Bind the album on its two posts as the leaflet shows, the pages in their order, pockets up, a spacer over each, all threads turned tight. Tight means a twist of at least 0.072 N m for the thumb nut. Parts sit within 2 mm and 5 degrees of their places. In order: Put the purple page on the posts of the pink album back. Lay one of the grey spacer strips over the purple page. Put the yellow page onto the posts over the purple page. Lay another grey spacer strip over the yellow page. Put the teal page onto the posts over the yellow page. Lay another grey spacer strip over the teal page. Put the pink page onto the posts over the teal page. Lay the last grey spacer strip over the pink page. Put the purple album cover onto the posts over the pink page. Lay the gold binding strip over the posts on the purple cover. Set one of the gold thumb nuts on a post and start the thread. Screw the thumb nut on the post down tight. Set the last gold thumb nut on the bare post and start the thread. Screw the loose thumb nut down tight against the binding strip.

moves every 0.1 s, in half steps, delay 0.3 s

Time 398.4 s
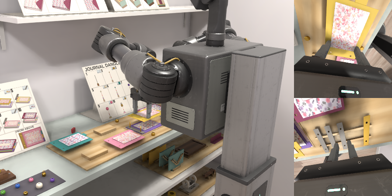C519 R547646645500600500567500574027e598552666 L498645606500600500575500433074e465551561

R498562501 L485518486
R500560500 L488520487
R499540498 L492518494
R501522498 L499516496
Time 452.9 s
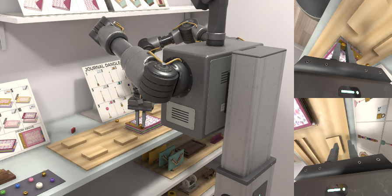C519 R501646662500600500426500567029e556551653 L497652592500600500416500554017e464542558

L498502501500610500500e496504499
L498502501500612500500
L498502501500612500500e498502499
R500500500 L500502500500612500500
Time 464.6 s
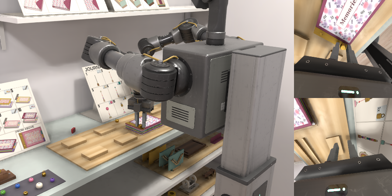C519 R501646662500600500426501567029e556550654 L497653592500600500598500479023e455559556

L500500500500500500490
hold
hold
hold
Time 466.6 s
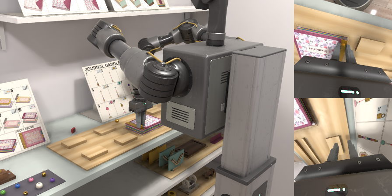C519 R501646662500600500426501567029e556550654 L497653591500600500413500451017e462544558

L500500500500614500500e498502499
L500500500500614500500e498502499
L500500500500614500500e496508499
L500500500500614500500
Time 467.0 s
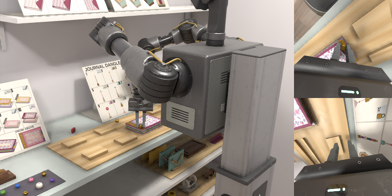C519 R501646662500600500426500567029e556550654 L497653591500600500405500531017e463543558

L500500500500614500500e498504501
L500500500500614500500
L500500500500614500500e500500500
L500500500500612500500e500502500
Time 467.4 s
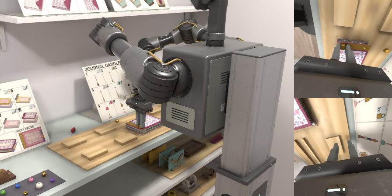C519 R501646662500600500426501567029e556550654 L497653591500600500460500592017e463543558

L500500500500614500500
L500500500500616500500
L500500500500608500510
L500500500500568500506
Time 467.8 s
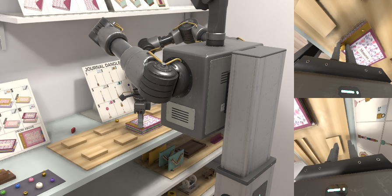C519 R501646662500600500426501567029e556550654 L497653592500600500541500591017e464543558

hold
hold
hold
hold
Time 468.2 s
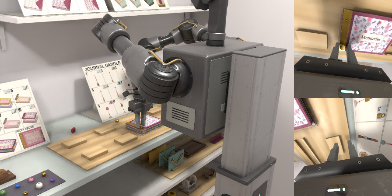C519 R501646662500600500426501567029e556550654 L497653592500600500574500567023e466540559

L502500499500454500500
L500500500500408500500
L500500500500388500500
L498500499500386500500e487520498
L499500498500386500500
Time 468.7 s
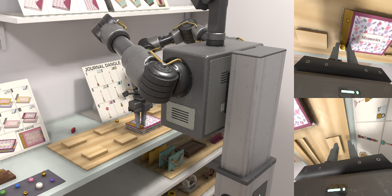C519 R501646662500600500426500567029e556550654 L497653592500600500557500582023e464542558

L500500500500384500500
L500500500500384500500
L500500500500386500500
L500500500500388500500
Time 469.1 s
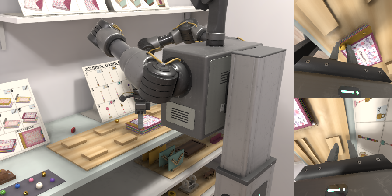C519 R501646662500600500426501567029e556550654 L497653591500600500478500597023e460547557

L500500500500388500500
L500500500500388500500e491522498
L500500500500384500500
L502500499500386500500
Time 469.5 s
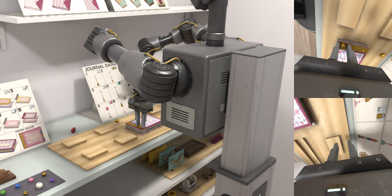C519 R501646662500600500426501567029e556550654 L497653592500600500413500549023e457553556

L500500500500388500500
L500500500500386500500e493520498
L499500498500386500500e500504500
L499500498500386500500e504494501
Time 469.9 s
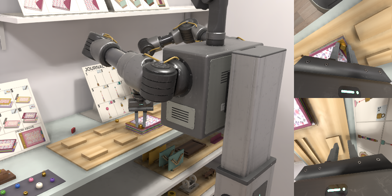C519 R501646662500600500426501567029e556550654 L497653592500600500405500467023e455558556

L500500500500388500500
L502500499500386500500e502496501
L500500500500386500500
L500500500500386500500e498504501
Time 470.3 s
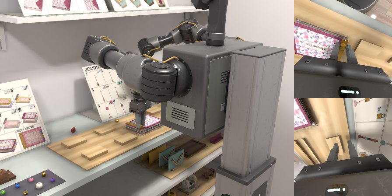C519 R501646662500600500426500567029e556551653 L497653592500600500461500408023e455559556

L500500500499386498500e502498501
L500498500500388500500
L500500500500386500500e502500501
L500500500500384500500e500496500
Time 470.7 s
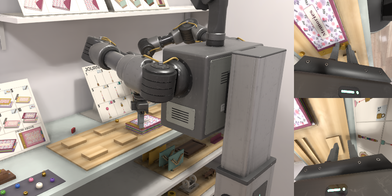C519 R501646662500600500426501567029e556550654 L497653592500600500542500409023e455558556

L500500500500394500500
L499500498500432500500
hold
L499500498500496500500
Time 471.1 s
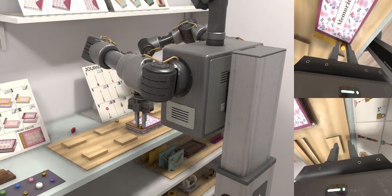C519 R501646662500600500426501567029e556550654 L497653592500600500595500470023e455559556

L502500499500500500490
hold
hold
hold
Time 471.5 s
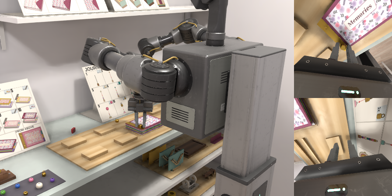C519 R501646662500600500426501567029e556550654 L497653592500600500599500490023e454560556

L499500498500508500500
L499500498500546500500e504484501
L500500500500588500500
L500500500500610500500
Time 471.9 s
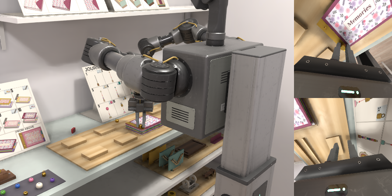C519 R501646662500600500426501567029e556550654 L497653592500600500599500488017e454560556

L500500500500614500500e509474503
L500500500500614500500
L500500500500614500500
L500500500500614500500
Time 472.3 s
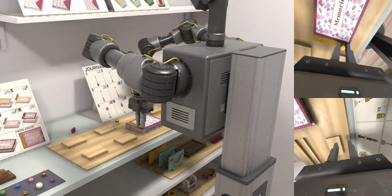C519 R501646662500600500426501567029e556550654 L497653592500600500558500419017e456555556

L500500500501616502500e518470505
L500500500501614502500
L500500500500614500500
L500500500500612500500
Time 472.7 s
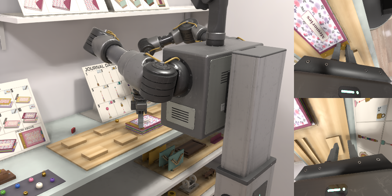C519 R501646662500600500426501567029e556550654 L497653591500600500478500402017e459550557

L500500500500614500500e521472506
L500500500500614500500
L500500500500614500500e504494501
L500500500500614500500
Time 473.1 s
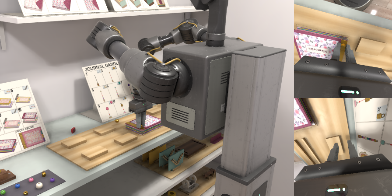C519 R501646662500600500426501567029e556550654 L497653591500600500413500450017e462545558

L498500501500614500500e496506499
L501500502502614499500
L501500502502616499500e500500500
L501500502500614500500e500500500
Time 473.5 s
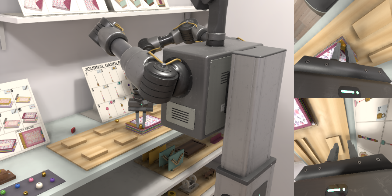C519 R501646662500600500426501567029e556550653 L497653591500600500402500521017e463544558

L501500502500614500500e496506499
L500500500500614500500
L500500500500614500500e504496501
L500500500500614500500e498502499
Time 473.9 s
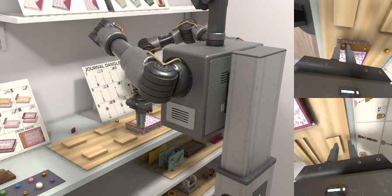C519 R501646662500600500426501567029e556550654 L497653591500600500460500592017e463544558

L500500500500614500500
L500500500500612500500
L500500500500606500510
L500500500500568500506
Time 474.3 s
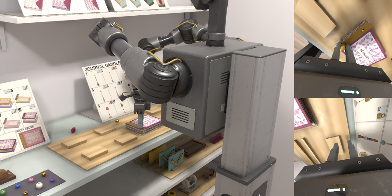C519 R501646662500600500426501567029e556550654 L497653592500600500542500591017e464543558

hold
hold
hold
hold
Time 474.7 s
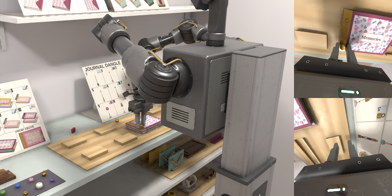C519 R501646662500600500426500567029e556550654 L497653592500600500574500567023e466540559

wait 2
L500500500500454500500
L500500500500408500500
L500500500500388500500
L500500500500386500500
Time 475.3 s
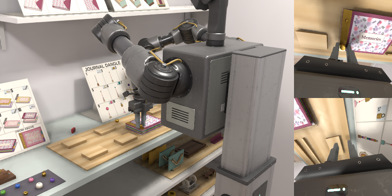C519 R501646662500600500426500567029e556550653 L497653592500600500565500576023e465541559

L500500500500386500500
L500500500500386500500
L500500500500386500500e486516496
L501500498500388500500
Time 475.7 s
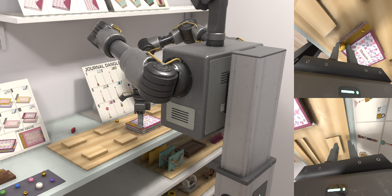C519 R501646662500600500426501567029e556550653 L497653592500600500487500599023e461547558

L502498499501386502500
L502500499500386500500
L500500500500388500500
L498500499500386500500
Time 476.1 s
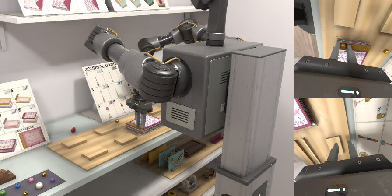C519 R501646662500600500426501567029e556550654 L497653592500600500418500557023e458551557

L500500500500386500500
L500500500500386500500
L500500500500386500500e500510500
L500500500500384500500e505496503
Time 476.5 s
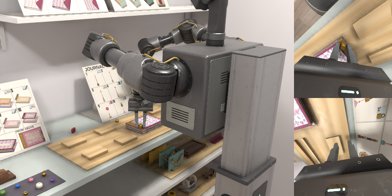C519 R501646662500600500426501567029e556550654 L497653592500600500402500478023e455557556

L500500500500384500500
L502500499500386500500e502498501
L499502498500388500500e505496503
L500498500500386500500
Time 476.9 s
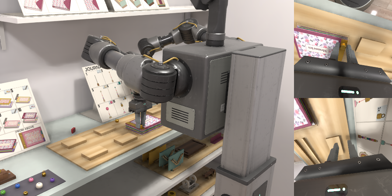C519 R501646662500600500426500567029e556550654 L497653592500600500452500412023e455559556

L500500500500386500500e500498500
L499500498500386500500e500496500
L500498500500386500500e500500500
L500500500499386498500e502494499
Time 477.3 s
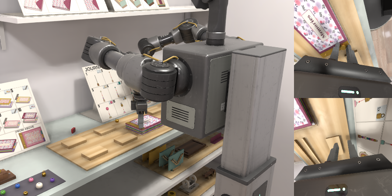C519 R501646662500600500426501567029e556550654 L497654592500600500542501409023e455559556

L500500500500386500500
L500498500500394500500
L500500500499432498500
hold
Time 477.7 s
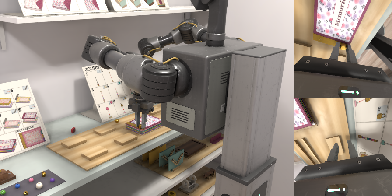C519 R501646662500600500426500567029e556551653 L497653592500600500592501461023e455558556

L499500498500496500500
L502500499500500500490
hold
hold
